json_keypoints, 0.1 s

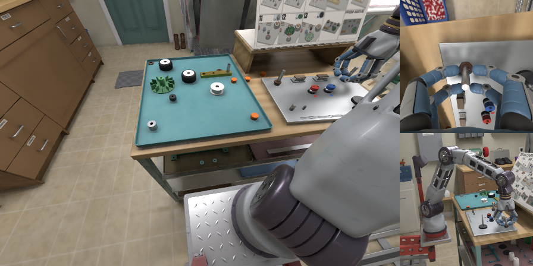R 692 -431 23, 0 8 -100, -100 7 0, 20, tips 19 -18 131, 18 18 132, -18 14 130, -18 -13 130. Base. Camera 318 179 317, 57 -9 -81, -16 -99 0
{"arm": {"points": [691.9, -440.7, 142.9, 712.0, -432.8, 23.2, 672.3, -429.8, 23.4], "thumb": [18.8, -18.2, 131.1], "index": [18.4, 17.6, 131.9], "middle": [-18.4, 13.6, 129.9], "ring": [-18.4, -13.1, 129.7]}, "base": [0.0, 0.0, 0.000]}

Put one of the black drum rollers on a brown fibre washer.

{"arm": {"points": [691.9, -440.7, 143.0, 717.0, -433.2, 23.2, 667.3, -429.5, 23.4], "thumb": [18.8, -24.2, 131.1], "index": [18.4, 23.6, 130.9], "middle": [-18.4, 22.6, 130.9], "ring": [-18.4, -23.1, 130.8]}}
